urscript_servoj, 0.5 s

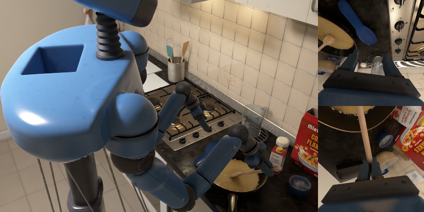R joints -36 24 95 -30 -91 73, 602 31 175, 62 -17 -77, 60 74 32, 12. L joints 38 -2 134 19 -107 -30, 415 386 167, 49 -2 -87, 4 100 0, 70. Torso joints 789. Base. Camera 108 -810 1066, 6 84 -55, 100 -8 -2
servoj([-0.6365, 0.4204, 1.6516, -0.5269, -1.5922, 1.2777]) # right
rq_move(223) # right
servoj([0.6607, -0.0412, 2.3359, 0.3401, -1.8669, -0.5315]) # left
rq_move(65) # left
set_torso([0.789])
set_base([0.000, 0.000, 0.0000])

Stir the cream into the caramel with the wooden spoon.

servoj([-0.7399, 0.3894, 1.7221, -0.6054, -1.6240, 1.2021]) # right
rq_move(255) # right
servoj([0.6619, -0.0422, 2.3377, 0.3412, -1.8675, -0.5321]) # left
set_base([0.000, 0.000, 0.0003])
